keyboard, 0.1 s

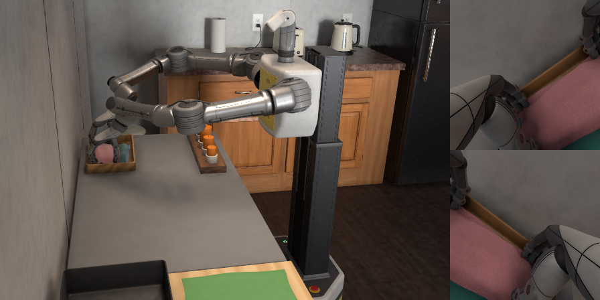R -498 820 2067, 1 100 0, -98 1 -22, 56, tips 13 15 134, 25 87 135, 7 86 135, -11 87 131. L -457 822 1885, 2 100 1, 98 -2 22, 57, tips 13 -14 134, 25 -87 135, 7 -88 136, -11 -87 131. Base. Camera 853, 1 38 93, 100 -3 0

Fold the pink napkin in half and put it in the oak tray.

-
